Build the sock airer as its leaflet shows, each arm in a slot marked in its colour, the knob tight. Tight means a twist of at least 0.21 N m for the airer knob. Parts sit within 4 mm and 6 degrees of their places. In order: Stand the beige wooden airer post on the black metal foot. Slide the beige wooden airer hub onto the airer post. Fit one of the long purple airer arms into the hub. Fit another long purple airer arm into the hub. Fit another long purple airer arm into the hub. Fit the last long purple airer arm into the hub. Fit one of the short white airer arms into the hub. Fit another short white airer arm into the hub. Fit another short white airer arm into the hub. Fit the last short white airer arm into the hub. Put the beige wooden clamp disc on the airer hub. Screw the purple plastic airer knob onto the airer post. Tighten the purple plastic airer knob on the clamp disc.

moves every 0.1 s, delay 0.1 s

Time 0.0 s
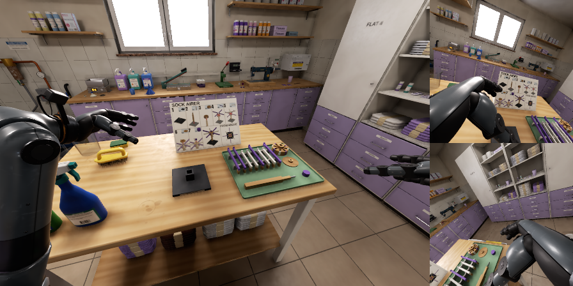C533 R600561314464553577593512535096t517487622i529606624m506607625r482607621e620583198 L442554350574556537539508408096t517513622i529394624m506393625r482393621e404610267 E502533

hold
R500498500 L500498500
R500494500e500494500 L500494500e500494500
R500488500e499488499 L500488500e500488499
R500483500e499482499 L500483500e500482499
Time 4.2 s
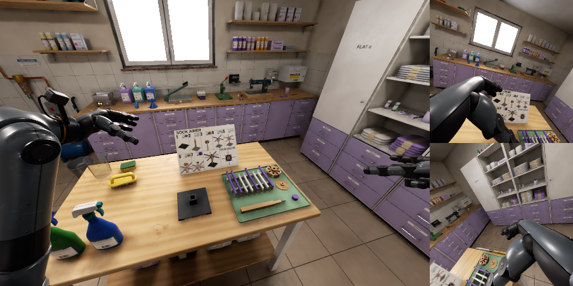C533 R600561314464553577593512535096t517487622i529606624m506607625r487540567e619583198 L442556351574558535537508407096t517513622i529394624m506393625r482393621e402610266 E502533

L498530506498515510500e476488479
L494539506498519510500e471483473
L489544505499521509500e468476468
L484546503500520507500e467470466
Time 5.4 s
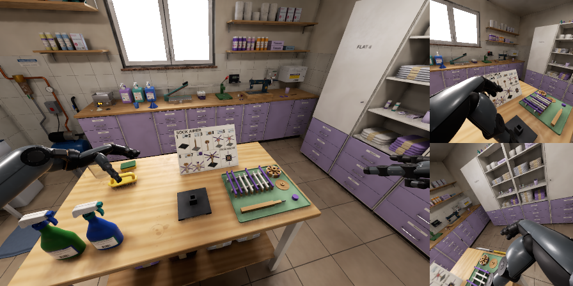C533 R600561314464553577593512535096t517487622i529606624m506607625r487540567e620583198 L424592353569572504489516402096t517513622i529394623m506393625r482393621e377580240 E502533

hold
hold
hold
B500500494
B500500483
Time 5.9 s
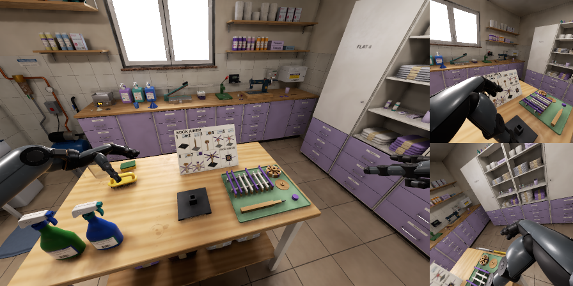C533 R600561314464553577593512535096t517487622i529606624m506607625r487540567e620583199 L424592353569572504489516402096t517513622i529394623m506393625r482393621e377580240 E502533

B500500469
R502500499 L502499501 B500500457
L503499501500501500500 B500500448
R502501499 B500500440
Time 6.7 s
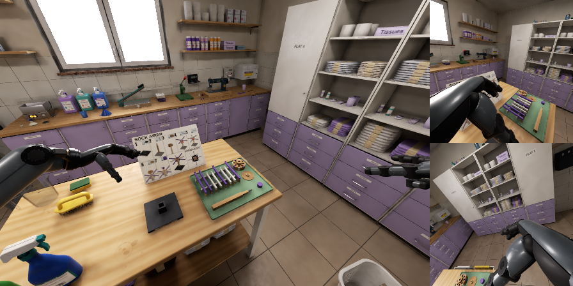C533 R601561313464554577593512535096t517487622i529606624m506607625r487540567e619583195 L425592354570572503488516402096t517513622i529394623m506393625r482393621e378580244 E502533

B500500420
B500500423
B500500427
B500500433
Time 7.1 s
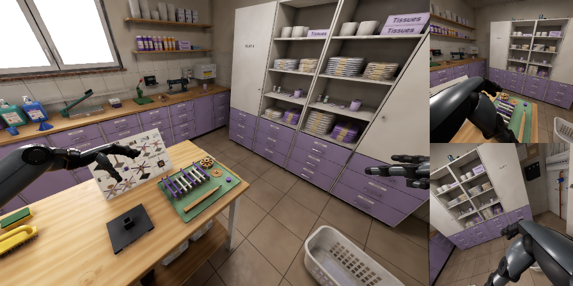C533 R601561313464553577593512535096t517487622i529606623m506607625r487540567e619583198 L425592354569572503488516402096t517513622i529394623m506393625r482393621e376580241 E502533

B500500440
B500500449
L499500499 B500500459
B500500471
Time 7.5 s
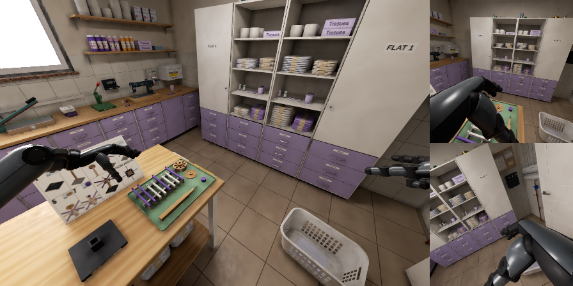C533 R601561313464553577593512535096t517487622i529606624m506607625r487540567e619583197 L425592354569572503488516402096t517513622i529394623m506393625r482393621e377580242 E502533

R499500501 B500500483
R498500501 L497499499 B502500494
B511500500
B527500502
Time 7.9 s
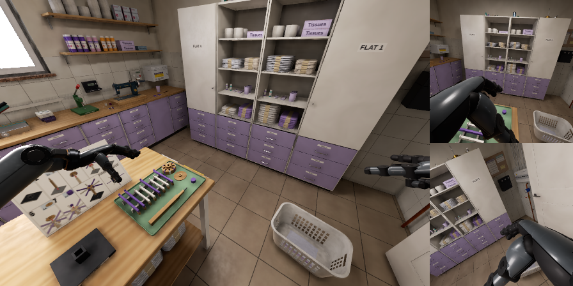C533 R600561314464553577593512535096t517487622i529606623m506607625r487540567e619583200 L424591353569572503488516402096t517513622i529394623m506393625r482393621e376581242 E502533

B542500501
B551500501
B554500500
L501502504500500500500 B551500500
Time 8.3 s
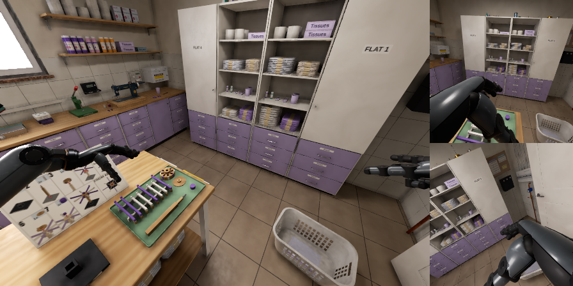C533 R600561313464553577593512535096t517487622i529606623m506607625r487540567e620583201 L424592353569572503488516402096t517513622i529394623m506393625r482393621e377581243 E502533

B541500500
B525500500
B509500501
B501500506
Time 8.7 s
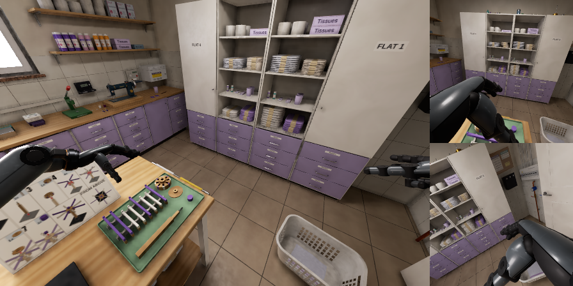C533 R600561313464554576593512535096t517487622i529606623m506607625r487540567e620583196 L424592353570572503488515402096t517513622i529394623m506393625r482393621e377580238 E502533

B500500514
B502500525
R499501505 L499502503 B504500535
L498502504 B506500543
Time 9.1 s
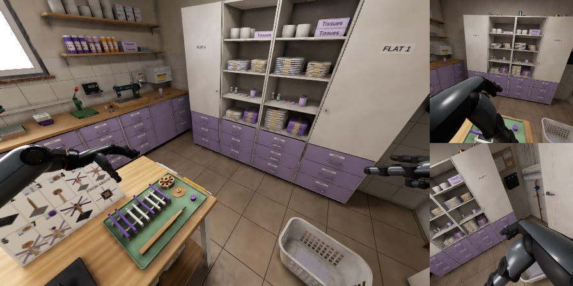C533 R600561314464553577593512535096t517487622i529606623m506607625r487540567e620583202 L424591354569572504488516402096t517513622i529394623m506393625r482393621e376581240 E502533

R498500503 B507500551
L498500499500499500500 B507500557
R499499498 B508500564
B508501569
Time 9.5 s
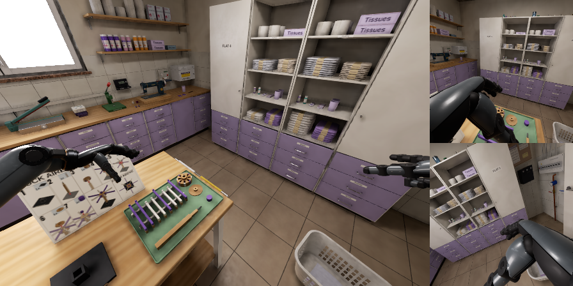C533 R600561314464553577593512535096t517487622i529606623m506607625r487540567e620583202 L424592353569572504489516402096t517513622i529394623m506393625r482393621e376581237 E502533

B509501575
R499501502 L500501501 B510501579
B510501581
B510501583
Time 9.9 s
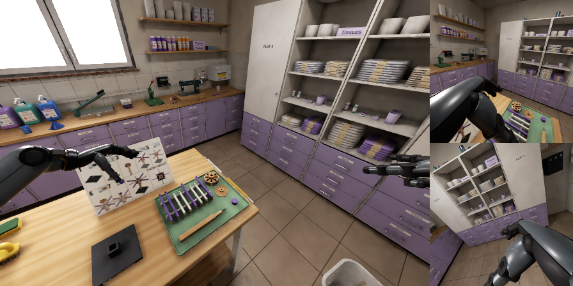C533 R600561314464553577593512535096t517487622i529606623m506607625r487540567e620583203 L424592353569572504489516402096t517513622i529394623m506393625r482393621e376581236 E502533

B510501584
B510501584
B510501582
L500500500 B510501579
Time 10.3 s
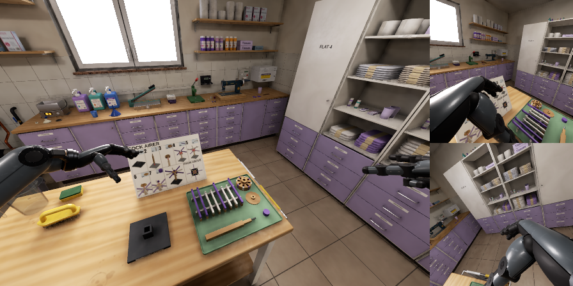C533 R600561314464553577593512535096t517487622i529606623m506607625r487540567e620583203 L424592353569572504489516402096t517513622i529394623m506393625r482393621e376581237 E502533

B510501575
B509501571
B508501565
B507501559
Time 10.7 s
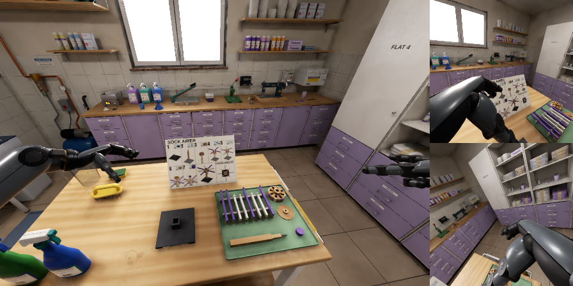C533 R600561314464554577593512535096t517487622i529606623m506607625r487540567e620583202 L424592353569572504489516402096t517513622i529394623m506393625r482393621e376581237 E502533

B506501551
R501500499 B505501544
R502500499 L502500500 B504501535
B503500527
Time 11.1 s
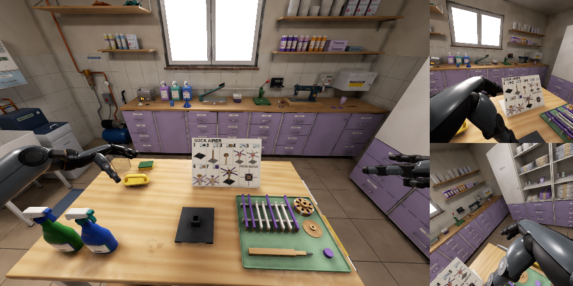C533 R600561314464554577593512535096t517487622i529606623m506607625r487540567e620583200 L424592353569572504489516402096t517513622i529394623m506393625r482393621e376581238 E502533

B502500517
R501500498 L502499500500501500500 B501500509
hold
hold
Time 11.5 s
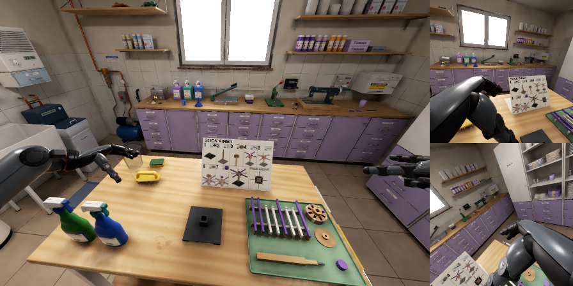C533 R600561314464554577593512535096t517487622i529606623m506607625r487540567e620583198 L424592353570572503488516402096t517513622i529394623m506393625r482393621e377581240 E502533

hold
hold
hold
E496504
E477519
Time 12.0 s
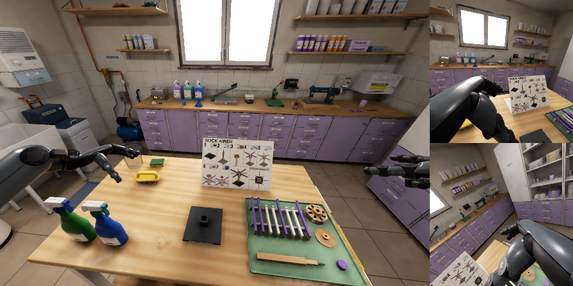C533 R600561314464553577593512535096t517487622i529606623m506607625r487540567e620583199 L424592353569572504489516402096t517513622i529394623m506393625r482393621e377581240 E502533

E449543
E425562
E419567
E437552
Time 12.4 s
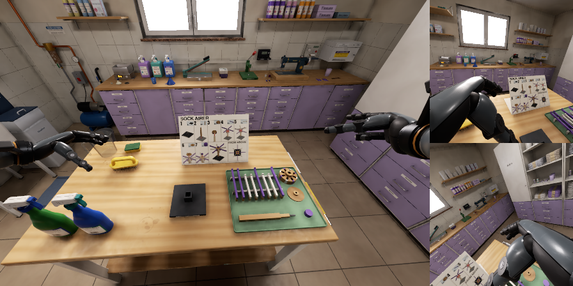C545 R575556338446553565581512558096t517487622i529606623m506607625r487540567e623578232 L394587331566572521514516402096t517513622i529394623m506393625r482393621e378576209 E487546

hold
hold
hold
hold
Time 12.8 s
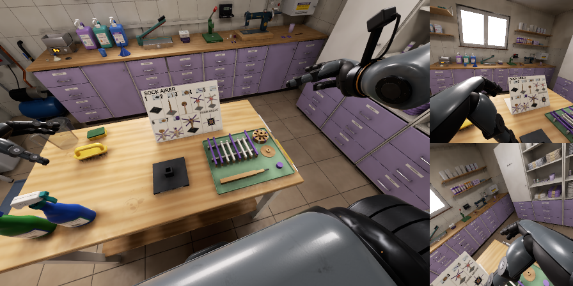C551 R560554348438553557573512568096t517487622i529606623m506607625r487540567e622576249 L382585317563572530527516405096t517513622i529394623m506393625r482393621e381574194 E480552

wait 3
R499500500500500501500
R496502500499499504500
R491505499498498511500e498505496
R485507498497497518500e496508494
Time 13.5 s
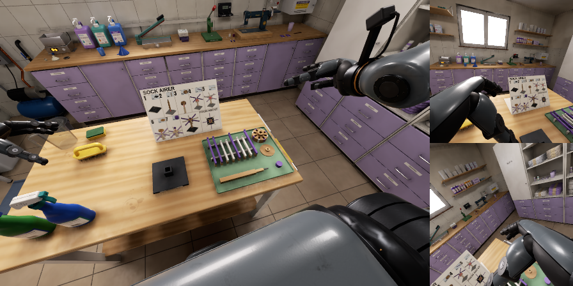C551 R557555347431547555569521569096t517487622i529606623m506607625r487540567e621577248 L382585317563572530527516405096t517513622i529394623m506393625r482393621e381574194 E480552

R479507497495497526500e495511493
R474506497493497535500e493515492
R473504496490497543500e491518490
R474500496487498550500e490521487
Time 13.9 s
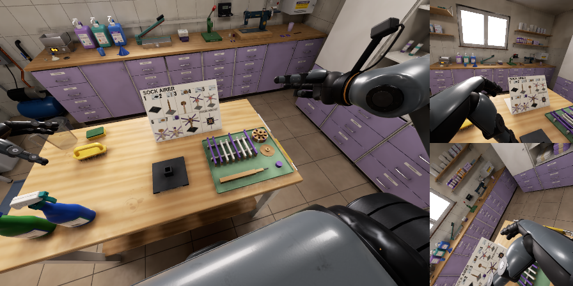C551 R547556346414516549549555567096t517487622i529606623m506607625r487540567e619583245 L382585317563572530527516405096t517513622i529394623m506393625r482393621e381574194 E480552

R478495497483500558500e486523486
R486490499479501566500e483525484
R498489504475503573500e480527482
R511493510470505578500e476528481
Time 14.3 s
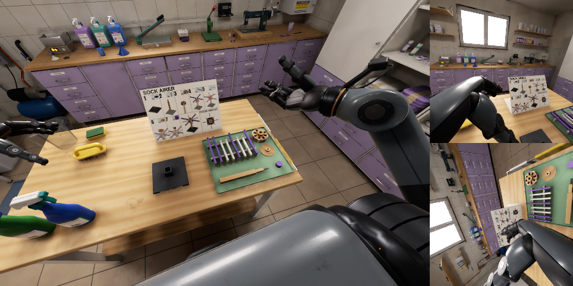C551 R541550346432453556477587544096t517487622i529606623m506607625r487540567e612593238 L382585317563572530527516405096t517513622i529394623m506393625r482393621e381574194 E480552

R523504517466507582500e472527481
R533520522462508586500e469527480
R537542523458508588500e466526480
R535565522457510588500e464523479
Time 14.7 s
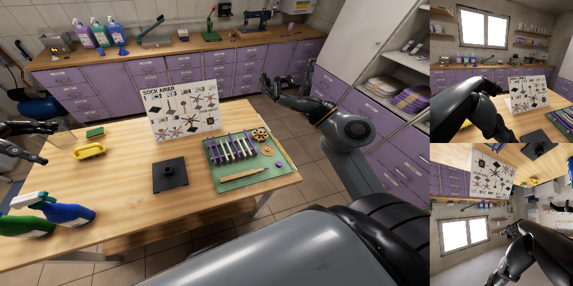C551 R557558356509458590403517518096t517487622i529606623m506607625r487540567e599604230 L382585317563572530527516405096t517513622i529394623m506393625r482393621e381574194 E480552

R535587516458515581500
R535606507459521567500
R525608496461523552500e468511482
R506592491464520540500e475511494
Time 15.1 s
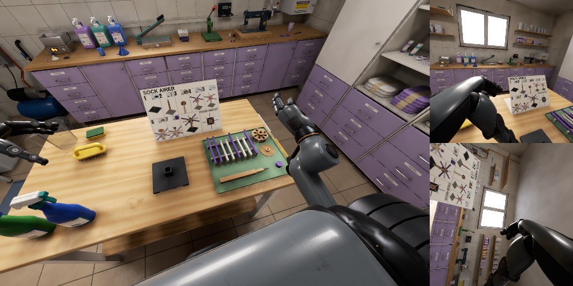C551 R571603359538542582437446557096t517487622i529606623m506607625r487540567e584611221 L382585317563572530527516405096t517513622i529394623m506393625r482393621e381574194 E480552

R486570491468514531500e485510506
R473554491471509525500e492509513
R467547488473506520500
R464541484474504517500
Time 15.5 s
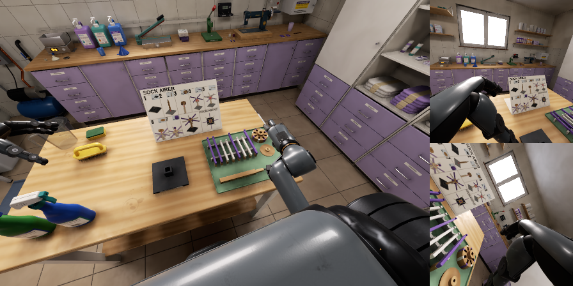C551 R561631353523584548468459586096t517487622i529606623m506607625r487540567e579615225 L382585317563572530527516405096t517513622i529394623m506393625r482393621e381574194 E480552

R464535481475502515500
R465529479477500512500
R468523479480499509500
R472517480483498507500
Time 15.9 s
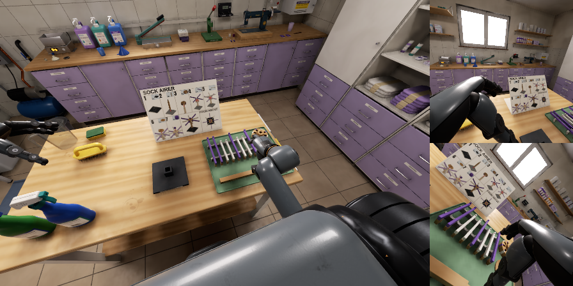C551 R545644344507598517475485596096t517487622i529606623m506607625r487540567e576618230 L382585317563572530527516405096t517513622i529394623m506393625r482393621e381574194 E480552

R478512483486498506500
R484508487489498504500
R490505491493499502500
hold
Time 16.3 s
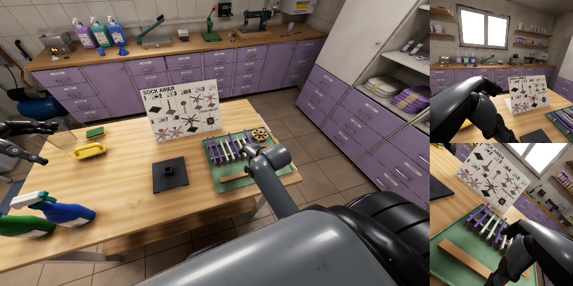C551 R538648337501600501473499596096t517487622i529606623m506607625r487540567e575619232 L382585317563572530527516405096t517513622i529394623m506393625r482393621e381574194 E480552

R499500499499500501500
R500500500
hold
hold
R500508498t500505502i499495501m500494500
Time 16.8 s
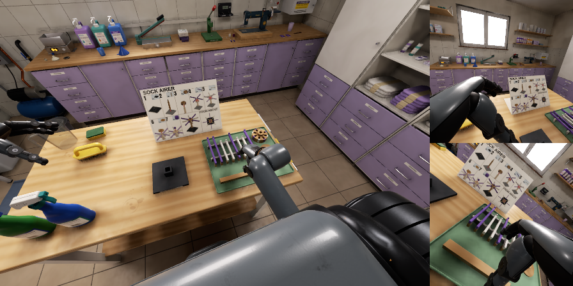C551 R537649337500600500473500596096t517487622i529606623m506607625r487540567e574619232 L382585317563572530527516405096t517513622i529394623m506393625r482393621e381574194 E480552

R500516497t500511502i499489501m500489500
R500518497500499499500t500511502i499489501m500488500
R500517498t500510500i499488500m500488500
R500516500t500510500i499488500m500488500
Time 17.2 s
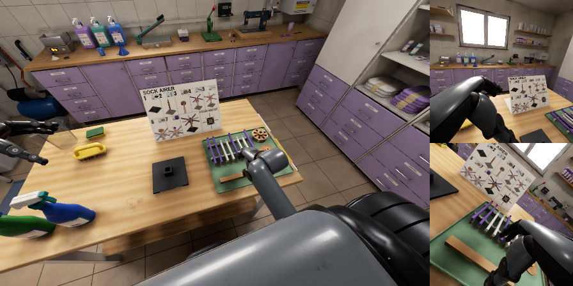C551 R537655336501600500472500596081t517497624i528595625m506596625r487540567e574619230 L382585317563572530527516405096t517513622i529394623m506393625r482393621e381574194 E480552

R500515500t500510500i499489500m500488500
R500515500t500512500i499489500m500488500
R500515500t500511500i499488500m500488500
R500515500t500510500i499490500m500489500
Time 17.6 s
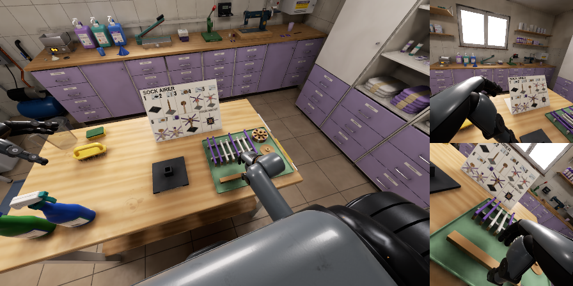C551 R537661336501600500472500596055t517510624i527581625m506581625r487540567e574619229 L382585317563572530527516405096t517513622i529394623m506393625r482393621e381574194 E480552

R500514500t500509500i500495500m500495500e508498501
R500515500t500499500m500499500e514496504
R500515500t500507499i500494499m500495499r500500499e510498503
R501515500t500501500i500499500m500498500r500499500e502500500
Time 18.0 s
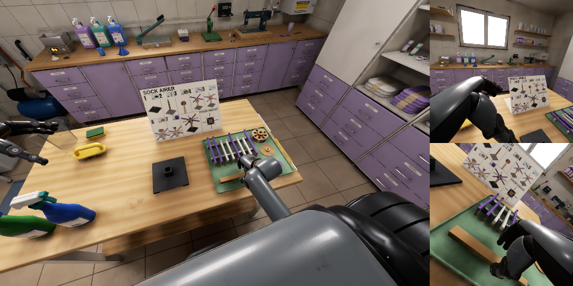C551 R537669336501600500472500596039t517517624i526573625m506574625r487540567e577618230 L382585317563572530527516405096t517513622i529394623m506393625r482393621e381574194 E480552

R500514500t500506499i500497499m500497499r500500499e499501499
R500513499t501517497i499493499m500493498r500500498
R499512499t500501500i500501500m500501500r500500501
R500507500r500500501
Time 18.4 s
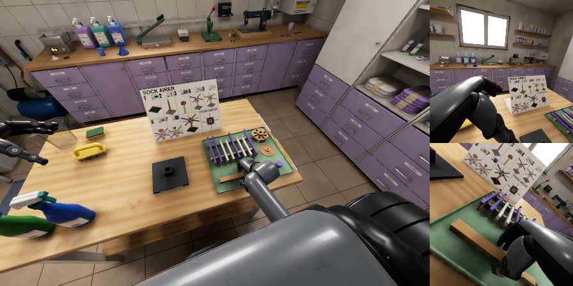C551 R537674336501600500472500596021t518529622i525567624m506567623r487540565e577618230 L382585317563572530527516405096t517513622i529394623m506393625r482393621e381574194 E480552

hold
hold
hold
Rt500503500i500498500m500498500
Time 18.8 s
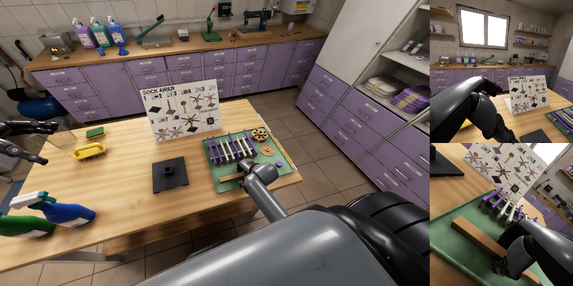C551 R537675336501600500472500596033t517522624i526571624m506572624r487540567e576618230 L382585317563572530527516405096t517513622i529394623m506393625r482393621e381574194 E480552

Rt500505500i500496500m500496500
Rt500505500
Rt500505500i500496500m500496500
Rt500504500i500496500m500496500
Ri500496500m500496500
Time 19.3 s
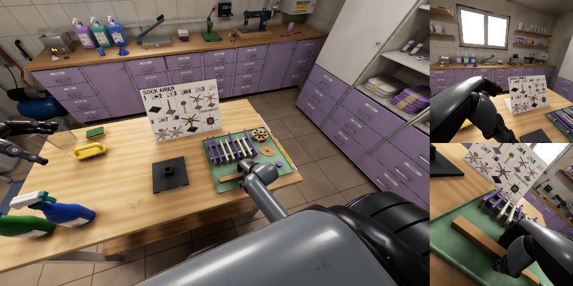C551 R537675336501600500472500596023t517528624i525567624m506567624r487540567e576618230 L382585317563572530527516405096t517513622i529394623m506393625r482393621e381574194 E480552

Rt500504500i500496500m500496500
Rt499500500i500501500m500501500
Rt500509498i500497499m500497499r500500499
Rt502519494i499492498m500492497r500500497
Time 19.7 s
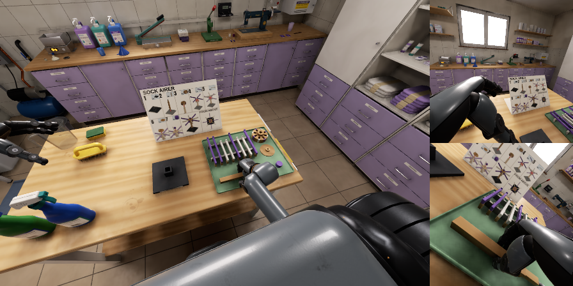C551 R537675336501600500472500596020t517529624i525565625m506565625r487540567e576618230 L382585317563572530527516405096t517513622i529394623m506393625r482393621e381574194 E480552

Rt503525490i499487496m500488495
Rt503523491r500500497
Rt503524491i499486496m500487495r500500497
Rt503523492r500500497
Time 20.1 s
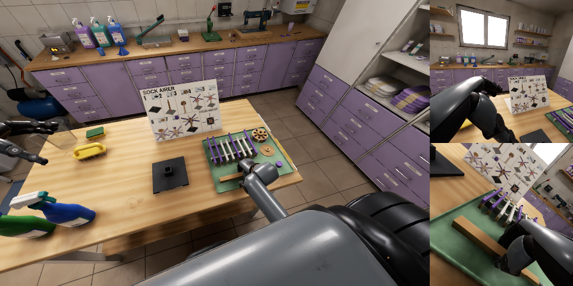C551 R537675336501600500472500596016t517532623i525565624m506565624r487540563e576618230 L382585317563572530527516405096t517513622i529394623m506393625r482393621e381574194 E480552

Rr500500497
Rr500500497
R500498500
R500489500501500500500t503524491r500501498
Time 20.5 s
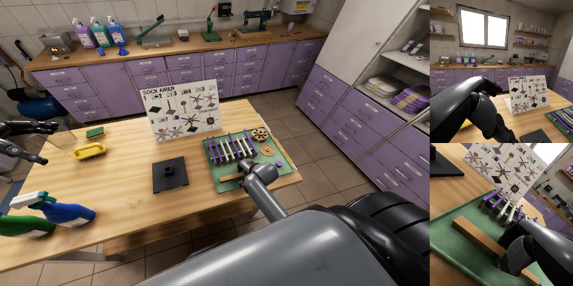C551 R537675336501600500472500596016t517531623i525564625m506564624r487540559e576618230 L382585317563572530527516405096t517513622i529394623m506393625r482393621e381574194 E480552

R499478500503498499500
R495467500506495497500
R490459499509493495500r500501499
R484460498511491493500
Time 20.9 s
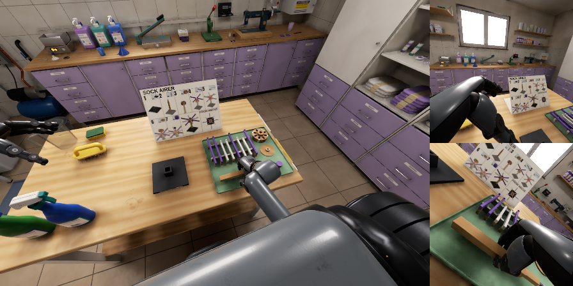C551 R536664336503600506468495595016t517531623i525564625m506564624r487541558e578617228 L382585317563572530527516405096t517513622i529394623m506393625r482393621e381574194 E480552

R478466498513489493500
R476470498514489493500r500501499
R476471498514489493500
R476472498514489492500
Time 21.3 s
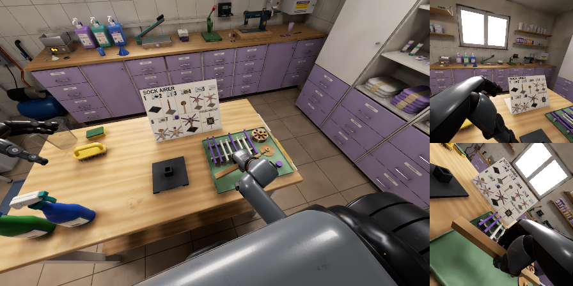C551 R527649336511596527453482586016t517531623i525564625m506564624r486542557e579616227 L382585317563572530527516405096t517513622i529394623m506393625r482393621e381574194 E480552

R476472499514488492500
R476474499513488493500
R475476499513489493500
R473479498514489493500
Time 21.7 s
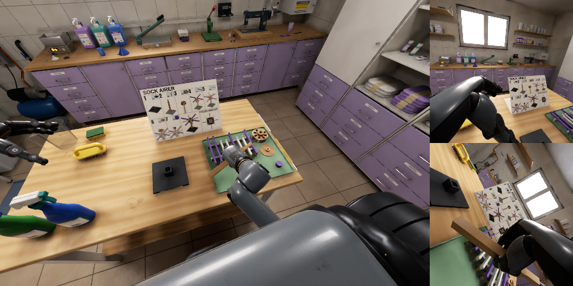C551 R517637336516587548436472572016t517531623i525564625m506564624r486543557e580616229 L382585317563572530527516405096t517513622i529394623m506393625r482393621e381574194 E480552

R472481498514488493500
R471485498514488492500
R470487499514489493500
R469490499514489493500
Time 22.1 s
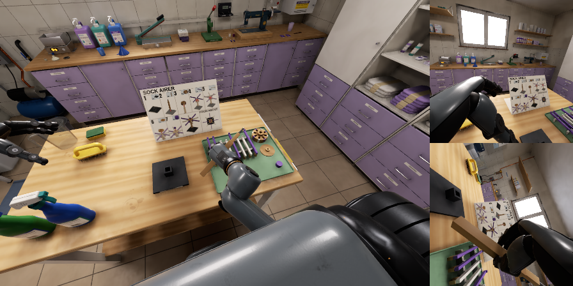C551 R503629336515571569420467551016t517531623i525564625m506564624r486543557e579618233 L382585317563572530527516405096t517513622i529394623m506393625r482393621e381574194 E480552

R468493499514489493500
R467496499513488493500
R465498499513488493500
R465500500514488493500
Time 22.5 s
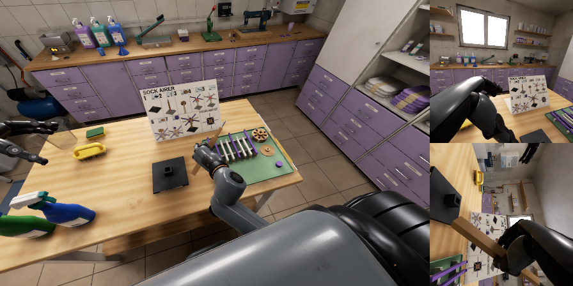C551 R490626336510556582411468532016t517531623i525564625m506564624r486543557e576620239 L382585317563572530527516405096t517513622i529394623m506393625r482393621e381574194 E480552

R465501500514489493500e493505520
R465500499514489492500e493505522
R465500500514488492500e491505521
R465500500513488493500e490505521
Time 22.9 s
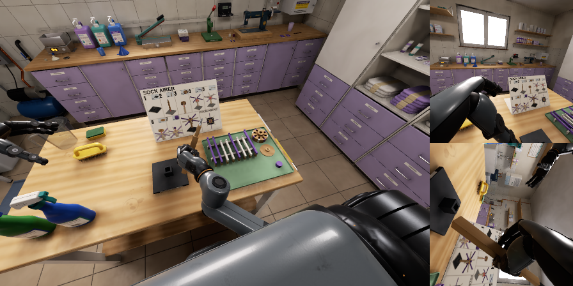C551 R473625337499534594403475508016t517531623i525564625m506564624r486543557e572623247 L382585317563572530527516405096t517513622i529394623m506393625r482393621e381574194 E480552

R466500500513488493500
R466501500514488493500
R466501500514488493500
R466500501513489493500
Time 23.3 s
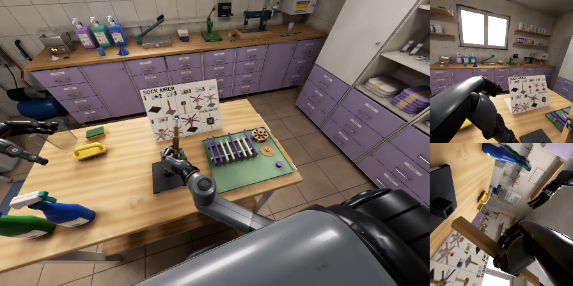C551 R459625337487517598402485490016t517531623i525564625m506564624r486543557e567624257 L382585317563572530527516405096t517513622i529394623m506393625r482393621e381574194 E480552

R467500501513489493500
R473504501511491494500
R480510500508493495500
R489514500504495497500
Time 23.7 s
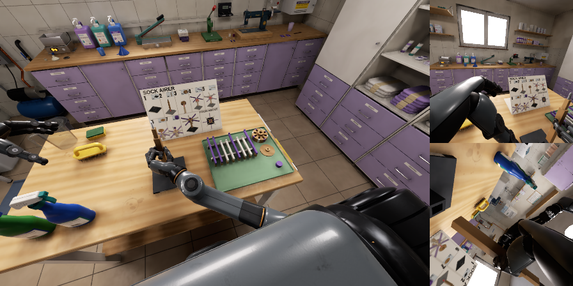C551 R446626337475502597403498475016t517531623i525564625m506564624r486543557e563623268 L382585317563572530527516405096t517513622i529394623m506393625r482393621e381574194 E480552

R496515500
R500510500
hold
hold
